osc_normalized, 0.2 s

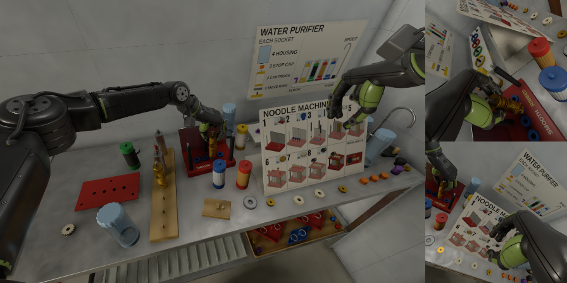R 424 -259 1175, 0 0 -100, 98 18 0, 22, tips 14 29 124, 24 66 126, 6 65 125, -10 41 66, -21 39 59. L 596 16 955, 8 0 -100, -30 95 -2, 22, tips 15 -28 124, 24 -65 125, 6 -64 125, -10 -43 56, -22 -42 51. Base. Head 2 43. Camera 106 1 1402, 72 2 -69, 3 -100 0

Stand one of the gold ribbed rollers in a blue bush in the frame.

[0.000, 0.000, 0.000, 0.000, 0.000, 0.000, 0.55, 0.000, 0.000, 0.000, 0.000, 0.000, 0.000, 0.000, 0.000, 0.000, 0.000, 0.000, 0.000, 0.000, 0.000, 0.000, -0.001, 0.000, -0.009, 0.000, 0.000, 0.000, 0.86, 0.000, 0.000, 0.000, 0.000, 0.000, 0.000, 0.000, 0.000, 0.000, 0.000, 0.000, 0.000, 0.000, 0.000, 0.000, 0.000, 0.000, 0.000, 0.000, 0.000]
